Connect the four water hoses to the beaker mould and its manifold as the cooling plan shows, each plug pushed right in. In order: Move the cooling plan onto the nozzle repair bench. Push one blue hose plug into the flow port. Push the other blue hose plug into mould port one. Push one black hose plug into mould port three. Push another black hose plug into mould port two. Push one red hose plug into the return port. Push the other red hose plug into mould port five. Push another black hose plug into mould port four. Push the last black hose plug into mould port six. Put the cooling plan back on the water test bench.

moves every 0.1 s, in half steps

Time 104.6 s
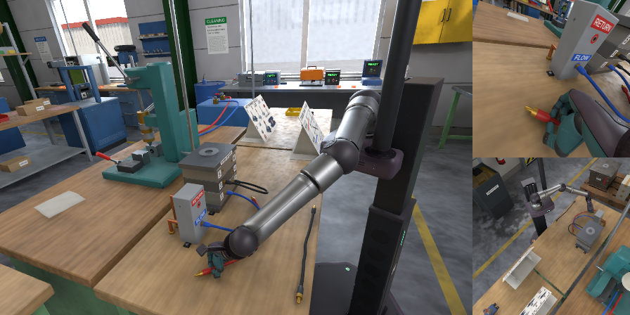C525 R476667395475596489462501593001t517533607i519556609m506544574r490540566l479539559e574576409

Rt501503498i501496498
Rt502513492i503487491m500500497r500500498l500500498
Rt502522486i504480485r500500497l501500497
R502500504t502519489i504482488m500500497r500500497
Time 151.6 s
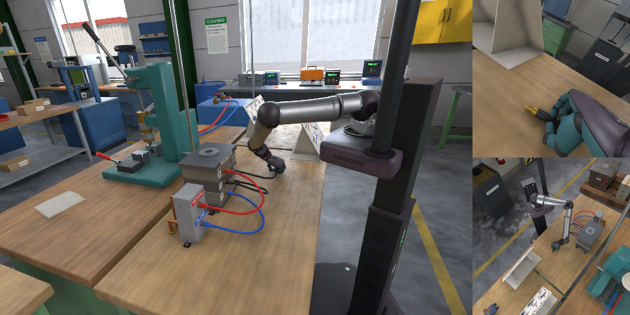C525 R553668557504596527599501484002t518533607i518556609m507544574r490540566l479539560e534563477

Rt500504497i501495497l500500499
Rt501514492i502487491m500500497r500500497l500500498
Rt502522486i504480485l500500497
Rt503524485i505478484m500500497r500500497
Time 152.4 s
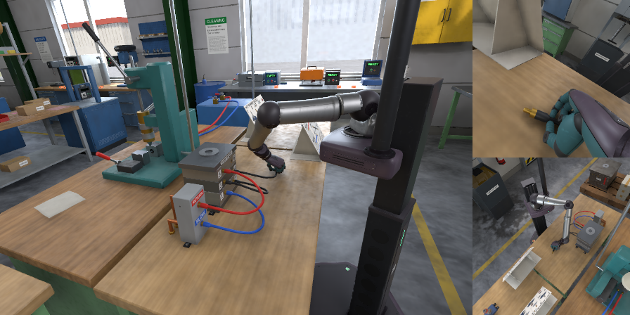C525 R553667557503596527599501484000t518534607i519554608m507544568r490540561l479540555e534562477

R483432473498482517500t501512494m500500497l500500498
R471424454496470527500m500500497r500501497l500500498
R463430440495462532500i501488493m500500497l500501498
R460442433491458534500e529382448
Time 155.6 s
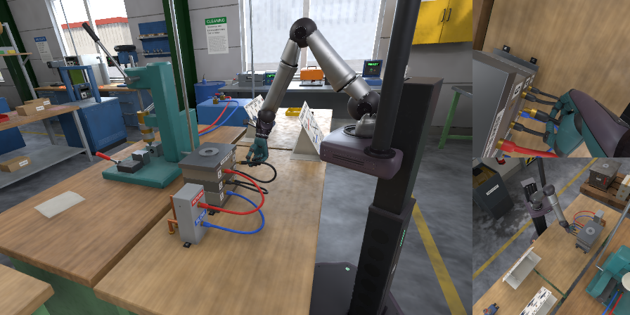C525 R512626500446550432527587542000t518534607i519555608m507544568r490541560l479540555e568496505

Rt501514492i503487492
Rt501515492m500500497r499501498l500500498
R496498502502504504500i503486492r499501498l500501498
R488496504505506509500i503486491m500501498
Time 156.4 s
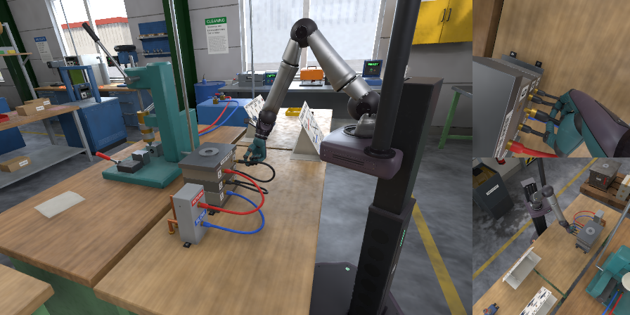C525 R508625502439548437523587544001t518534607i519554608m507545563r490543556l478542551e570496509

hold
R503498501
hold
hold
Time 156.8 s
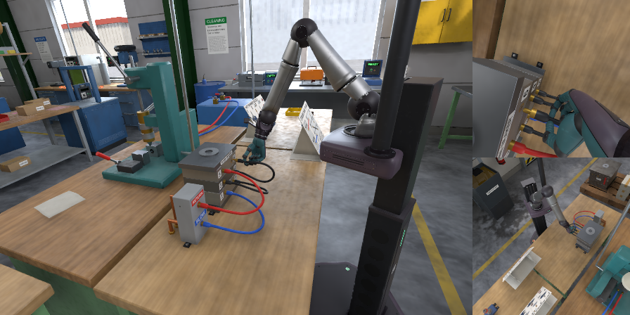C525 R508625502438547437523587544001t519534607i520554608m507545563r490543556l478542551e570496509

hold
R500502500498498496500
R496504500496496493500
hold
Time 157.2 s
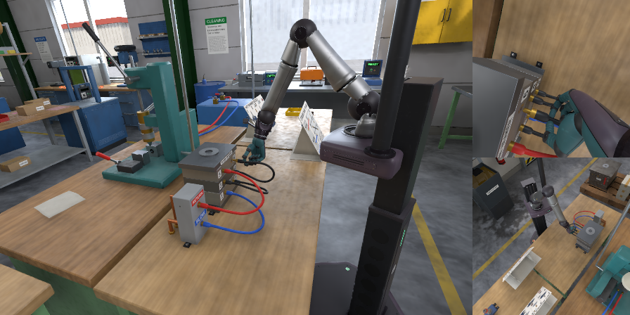C525 R507626502440548436524587543001t519534607i520554608m507545563r490543556l478542551e569496508

R496500500
R496498502
R496498505
R493498504
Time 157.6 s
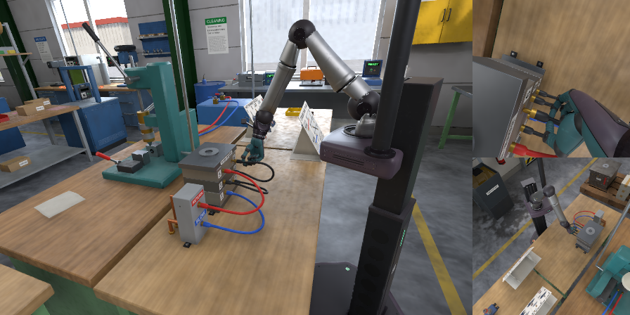C525 R506626502441548436525587543001t519534607i520554608m507545563r490543556l478542551e568497506

R493500504
hold
hold
hold
R493496504499498498500
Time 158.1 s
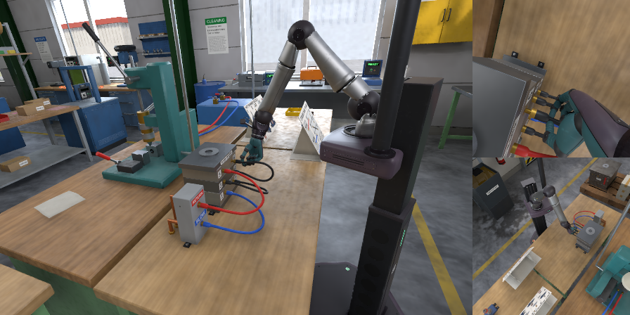C525 R505626503441548436525587543001t519534607i520554608m507545563r490543556l478542551e567498506

R486496508
R478494510t500514493i501488493
R474494511t501516491i502486491
R472494511t501518490i502484490
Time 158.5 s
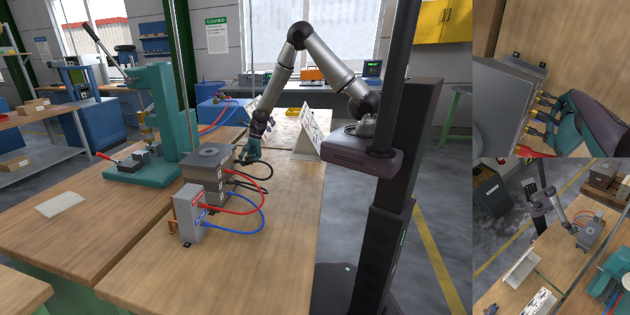C525 R503625503442549435525587542001t518534607i519555608m507545563r490543556l478542551e565498505

R472494511t502520488i504482488
R471494513t502522486i504480486
R473494512t503524484i505478484
Rt503523485
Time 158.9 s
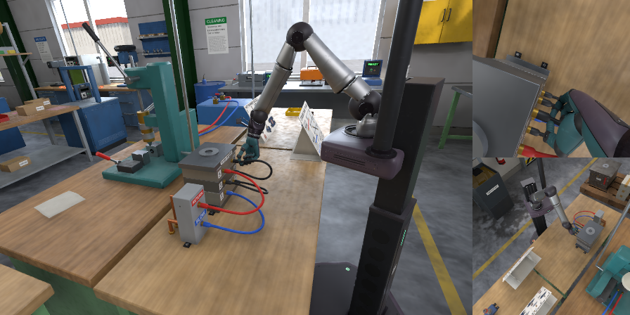C525 R501625504442549434526587542000t518535606i519555608m507545563r490543556l478542551e564499504

R477494512
hold
R481496510
R492498506
R504500503
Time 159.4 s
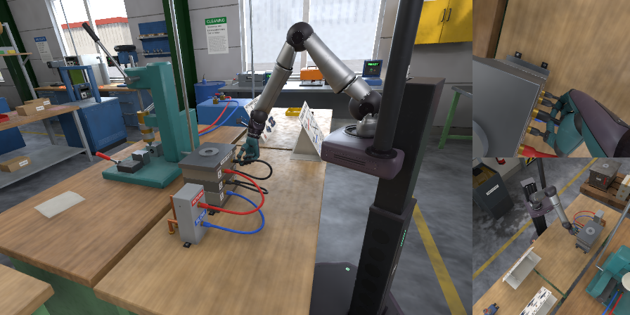C525 R501625504442548435525587542000t518535606i519555608m507545563r490543556l478542551e564499504

R512500501
R512500498
R509500500
hold
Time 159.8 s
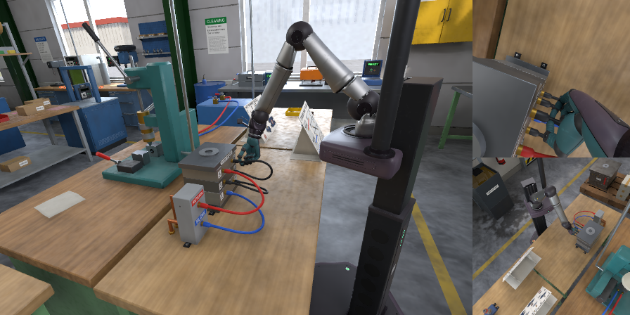C525 R502625504441549435525587542000t518535606i519555608m507545563r490543556l478542551e565498505

R504498500t502520488i504482488m500500499
Rt501516491i503485491m500501498r500501499l500501499
Rt501514492i503486492m500500499
Rt501516491i503484491
Rt502519489i504483489l500499500
Rt502521487i504481487m500500501r500500501
Rt502518489i504484489m500500502l501499501
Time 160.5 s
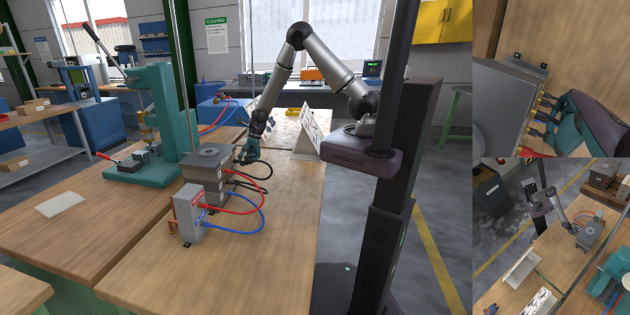C525 R502625504442549435525587542000t518535607i519554608m507545562r490543555l478542550e565498505

Rt500508495i501496495m500499505r500500503l501498503
Rt499494499i499511499m499498508r500499506l501498504
Rt499490501i498516500m499499506r500498506l501498507
Rt499488501i498516500
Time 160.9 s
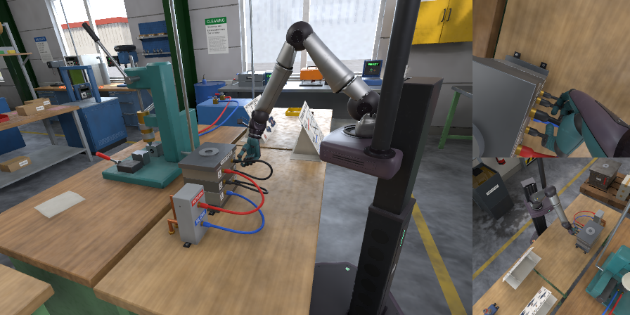C525 R502626504442549435525587542013t517528607i517567608m506544570r490542562l479539556e565498505

Ri499508500m500500505
Rt500497499i500501500r500500502l500500502
Rt500500499
Rr500500502
hold
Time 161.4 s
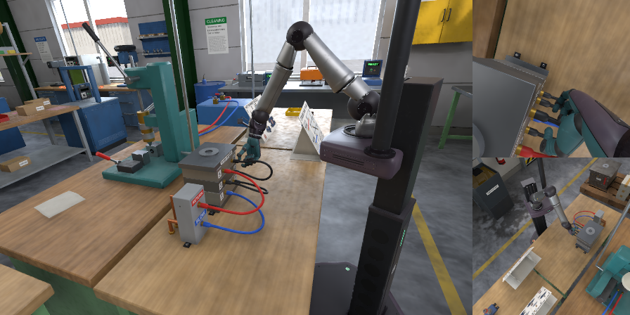C525 R502625504442549435525587542019t517523606i517570607m506543574r490541565l479539559e565498505

R503498501r500499501
Rr500499501
R509492513500498500500
R522482533502494499500
R541470564504486498500r500500501
R563462596505474497500
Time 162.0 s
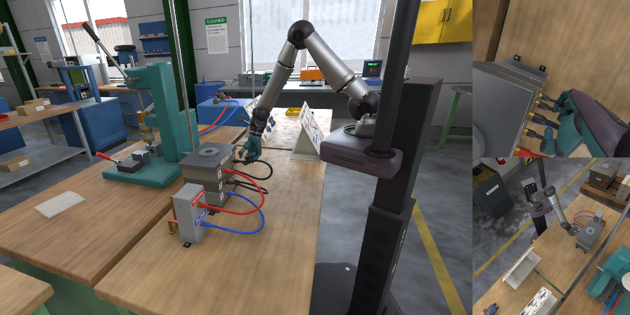C525 R505623508444549434524587544019t517523606i517570607m506543574r490540566l479539559e567497506

R579460619509462495500e530488527
R588462630511452494500
R591464631512448493500
R591466631512446493500
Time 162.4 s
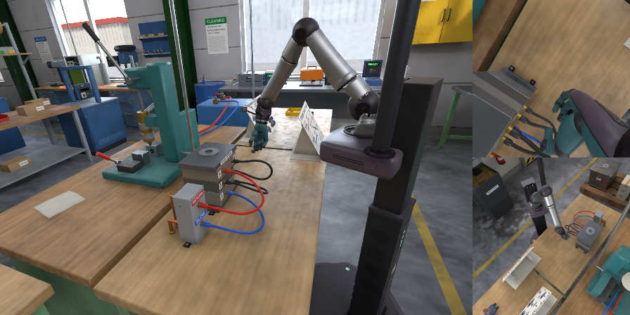C525 R518617528462555425515583553019t517523606i517570607m506543574r490540566l479539559e572495511

R590468629513444495500
R590468626513444495500
R589468627514444497500
R589468627514446497500
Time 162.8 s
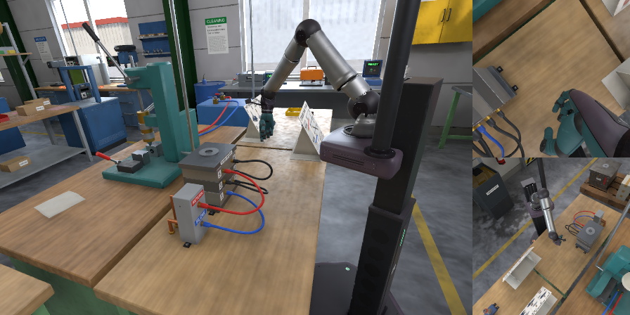C525 R534612549488561422499579562019t517523606i517570607m506543574r490540566l479539559e576496519

R589468627515446499500
R588468625515446499500
R587468624514444501500
R587468624514444501500
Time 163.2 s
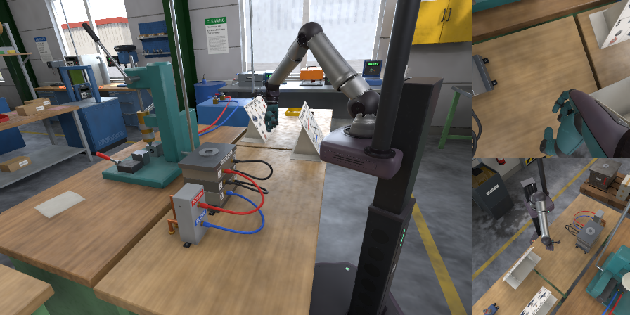C525 R549608570512568427479573565019t517523606i517570607m506543574r490540566l479539559e581499527

R587468624515446503500
R587468624515446503500
R586468622514446506500
R586468622514446506500e535526549
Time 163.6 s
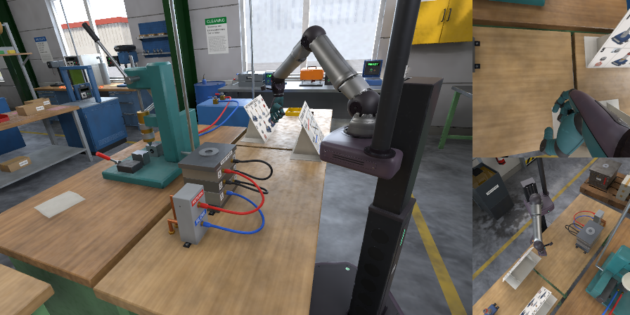C525 R563603591532574440458567561019t517523606i517570607m506543574r490540566l479539559e587502535

R587468619514446506500
R588468621515446508500
R587468619514446509500
R588468621512446510500
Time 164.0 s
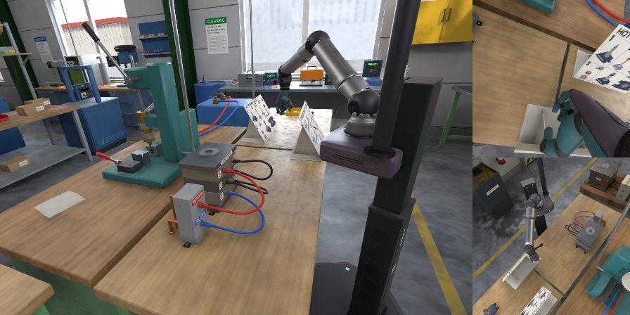C525 R576598610543579456441562552019t517523606i517570607m506543574r490540566l479539559e595507543

R587470619512446510500
R591474619511446512500
R586484606511450512500
R579498585507458510500
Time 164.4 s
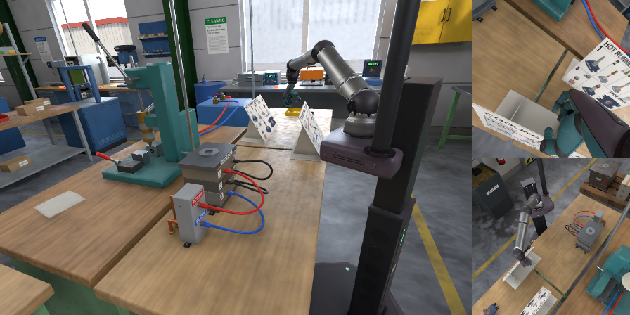C525 R592594633549584477422554532019t517523606i517570607m506543574r490540566l479539559e605517554

R564512556506470506500
R547520532505482504500
R530520513
hold
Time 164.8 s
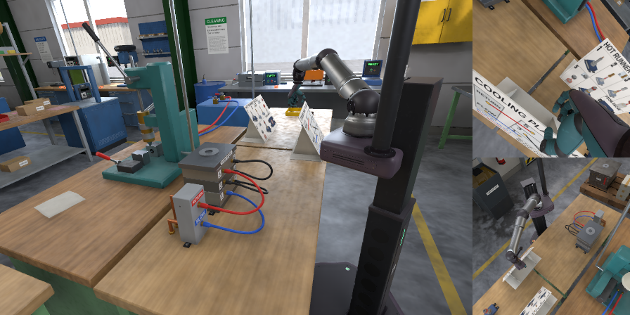C525 R601596641549586486417551522019t517523606i517570607m506543574r490540566l479539559e610525559

hold
hold
hold
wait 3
R497498495
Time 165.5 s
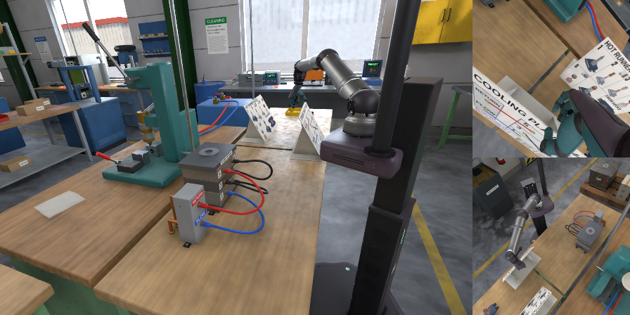C525 R601597641549586487416550522019t517523606i517570607m506543574r490540566l479539559e611525559

hold
R497498495
hold
hold
R509510495500498500500t500504500i500495500
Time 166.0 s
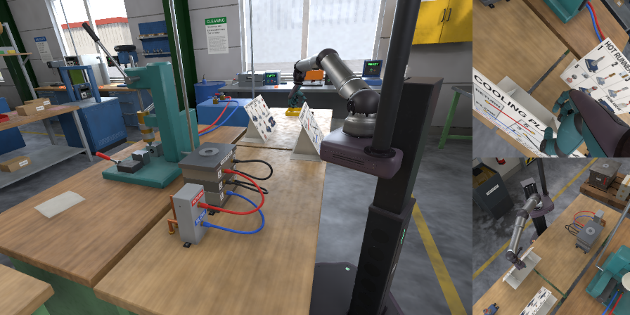C525 R601597641549586487416550522019t517523606i517570607m506543574r490540566l479539559e611524559

R518522495
R526536493t500504500i500495500
R527540490t500503500i500495500
R522538490i500495500
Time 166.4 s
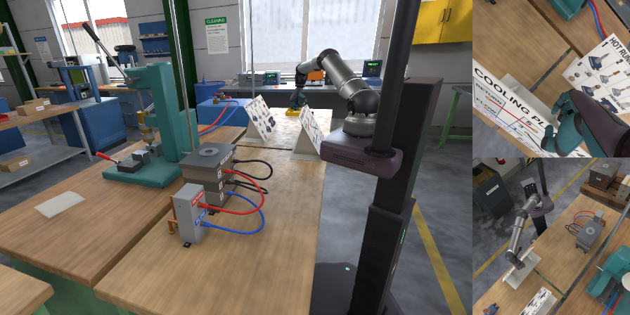C525 R604602640549586487416550521011t517528606i518565608m506543574r490540566l479539559e612525559

R519530492t500502500i500495500
R512520493t500503500i500495500
R509512495t500503500i500495500
R504506495t501504500i501495500
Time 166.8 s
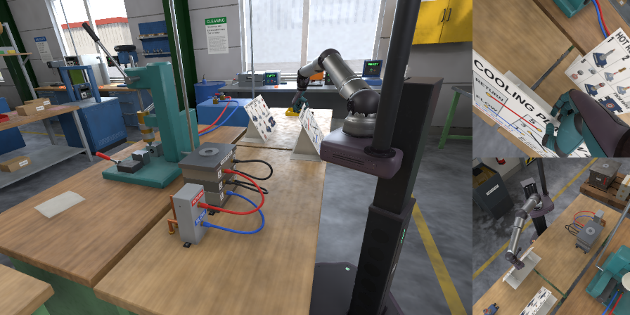C525 R607607640549586487416550521005t517531606i518559608m506543574r490540566l479539559e613525559

Rt501504500i501495500
Rt500504500i501495499
Rt500503500i501495499
Rt500501499i500498499r500500499
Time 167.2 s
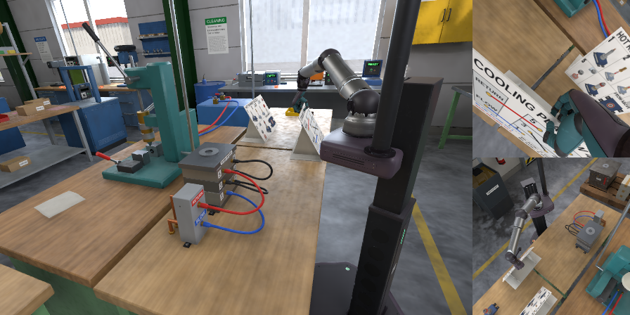C525 R607607640549586487416550521000t518535607i519553608m506544574r490540566l479539559e613525559

Rt501507495i501493495m500500497r500500497l500500498
Rt502515490i503487490l501500497
Rt503520487i504484487m500500497r500500497
Rm500500497r500500497l501501497
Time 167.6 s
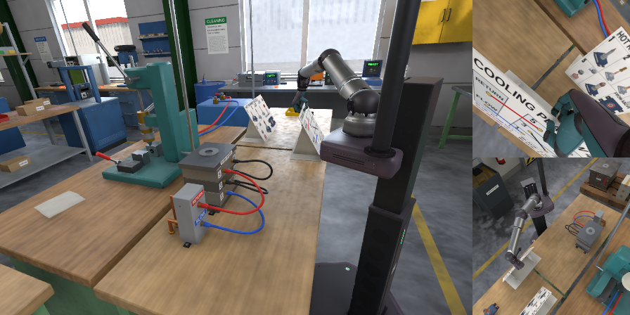C525 R607607640549586487416551521000t518536605i520550606m506544572r490540563l479539557e613525559

Rt503522486i504482487m500500497r500500497
R506494494m500500497r500500497l500500498
R516488491m500500497r500500497l500500498
R529480487m500500497l500500498
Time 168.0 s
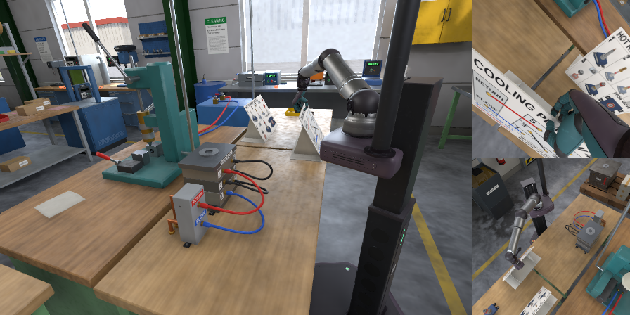C525 R607607640549586487416551521000t518536606i520550607m506545570r490540560l479540554e614524559

R541470483i504482485m500500497r500501497l500501498
R537464485
R526460489m500500497l500501499
R510460485r499501499l500501499
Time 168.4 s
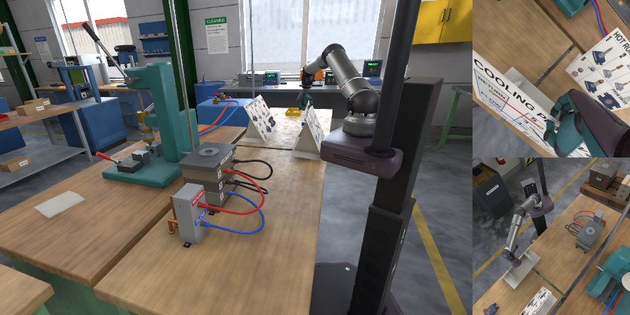C525 R613602637548587487416550522000t518536606i520550607m506545566r490541557l479541552e617519557

R498464476
R492470459m500500498r499501499
R489480442
R485490426
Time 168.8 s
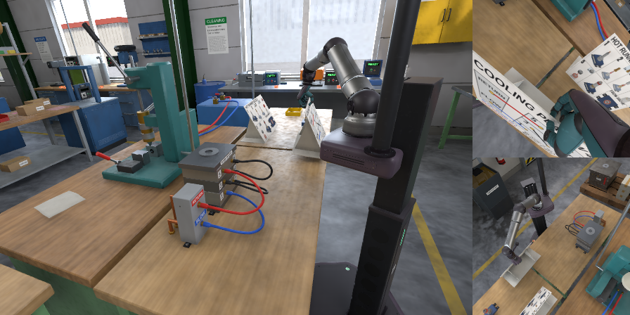C525 R613597633548587487416550521000t518536606i520550607m506545563r490542556l478542551e616512553

R483494414
R479496402
R476496392
R472496384
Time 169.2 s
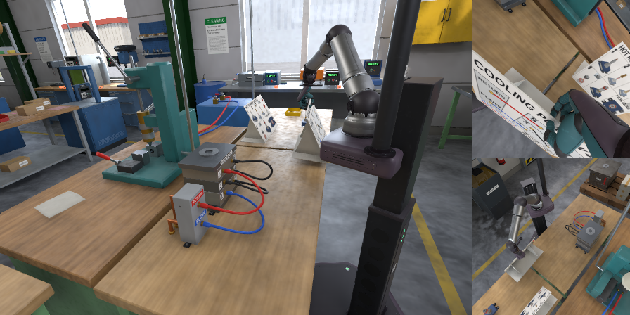C525 R610597618548587487416550522000t518536606i520550607m506545563r490542556l478542551e615500543

R468496377
R465496371
R463498368
R459498363
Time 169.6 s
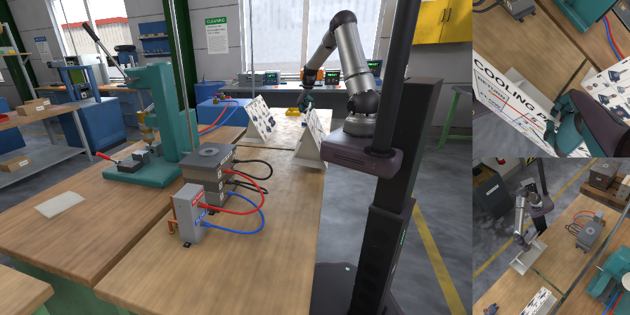C525 R604597598549587487416550522000t518536606i520550607m506545563r490542556l478542551e614489530

R455498361
R450496361
R449496362
R447496363
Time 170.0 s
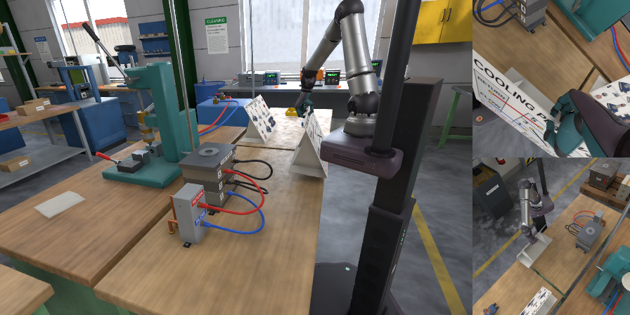C525 R596597575549587488416550522000t518536606i520550607m506545563r490542556l478542551e613481515

R446498366
R443498369
R444498374
R443498381
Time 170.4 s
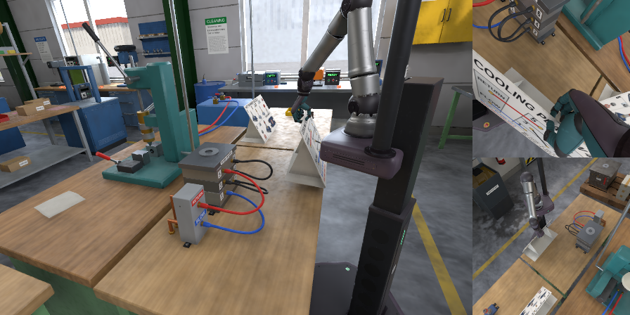C525 R587597554549586487416550522000t518536606i520550607m506545563r490542556l478542551e613476502

R446498386500502500500
R446498395
R451498404
R454498414
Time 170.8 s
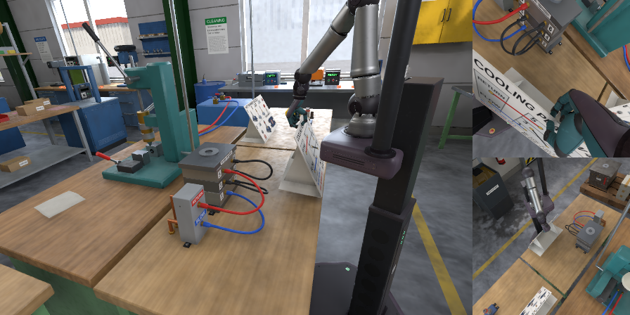C525 R579597538549586488416550522000t518536606i520550607m506545563r490542556l478542551e614474492

R458498422
R463502436
R470508448
R480518463
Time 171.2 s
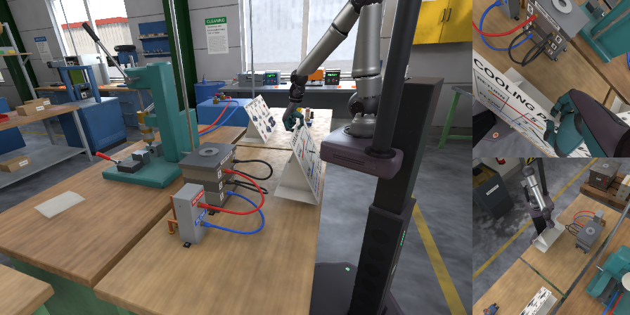C525 R571598524549587487416550522000t518536606i520550607m506545563r490542556l478542551e614474489

R490524478
R494528492
R491528500
R473528510
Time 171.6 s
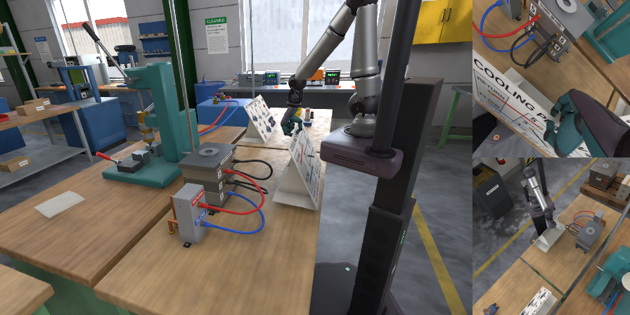C525 R569602522549586487416550522000t518536606i520550607m506545563r490542556l478542551e611474492

R451526519
R428520527
R417512531
R412504531
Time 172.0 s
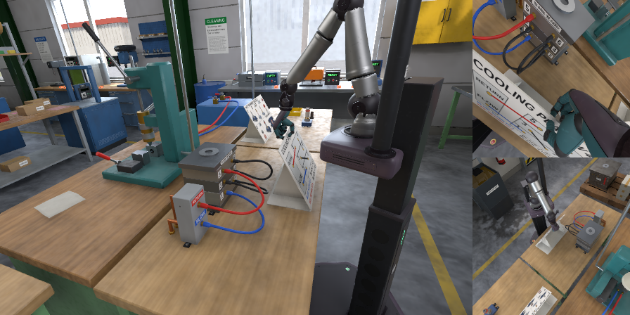C525 R559606526549586487417551522000t518536606i520550607m506545563r490542556l478542551e602477500

R414500530
R424498527
R437498522
R456498515
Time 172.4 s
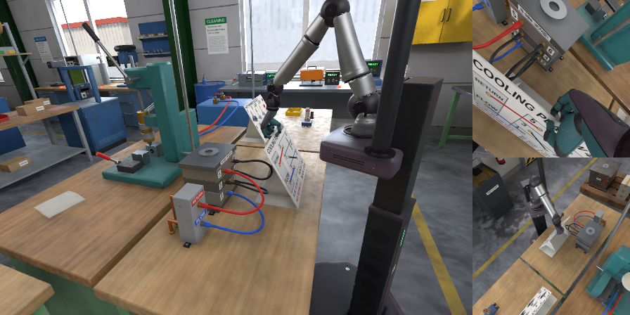C525 R546606530549586487417551522000t518536606i520550607m506545563r490542556l478542551e594481505

R472502511
R485502506
hold
hold
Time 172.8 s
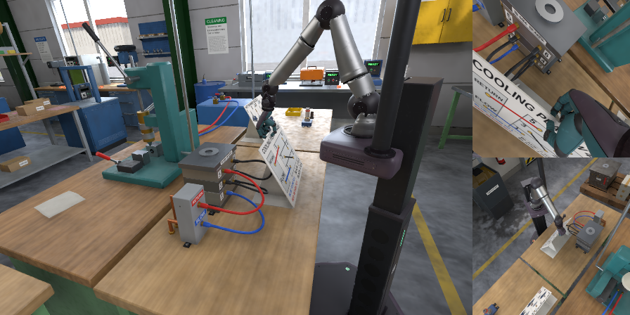C525 R542607532549586487417551522000t518536606i520550607m506545563r490542556l478542551e592482506

hold
Rt502517489i503486489r500501500
Rt500506497i501495497
Rt500499500i500501500r500499500
Rt500497500i499503501r500499500
Rt500495500i499505501
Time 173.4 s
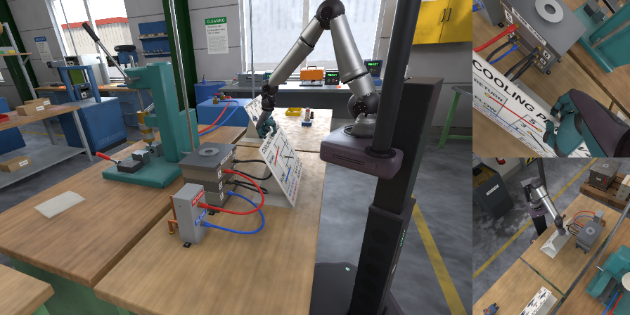C525 R541607532549586487417550522000t518533607i519552608m506545563r490542556l478542551e592482506

Rt499484499i498519500m500499505r500500503l500500503
Rt498478499i498521500m500499507r500499504l500499503
Rt499488500i498517499r500499507l501498506
Rt499498500m500500506
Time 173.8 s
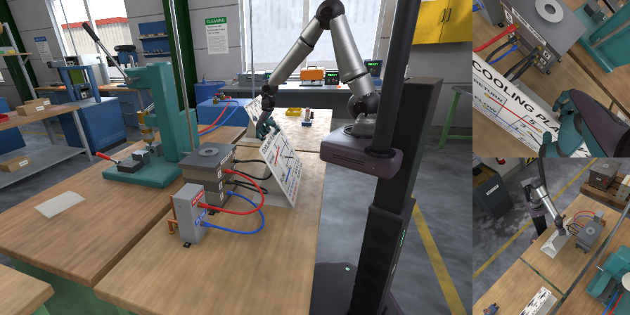C525 R541607532549586487417550522027t517516607i517572608m506544569r490541561l478540555e592482506

Rt500503500i499502500r500500504l500500503
Rm500500503r500500502l500500502
Rm500500502r500500502
hold
Rl501500501
R501494502
